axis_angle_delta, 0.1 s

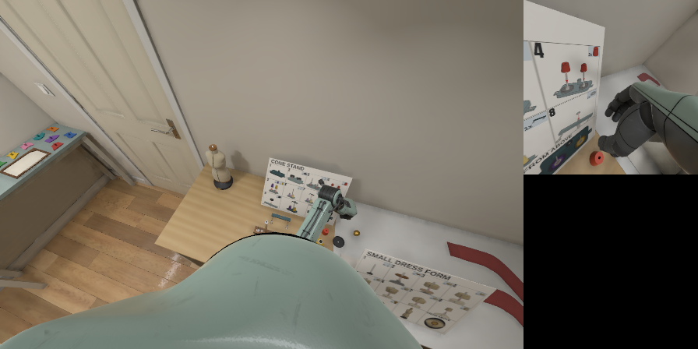R 536 -278 142, 0 3 -100, 27 -96 -3, 42, tips 20 25 149, 31 86 150, 8 86 150, -14 48 80. Base. Head 12 54. Camera 101 15 983, 57 12 -81, 20 -98 0

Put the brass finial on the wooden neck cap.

position: -1.1 -4.9 -1.3; rotation: -0.22 0.05 -0.97 4.9; gripper: 3.8; thumb: 0.0 0.3 0.0; index: 0.0 -0.1 0.0; middle: 0.0 -0.1 0.0; ring: 0.0 0.0 -0.1
base: 0.0 0.0 0.0
head: 0.1 0.0
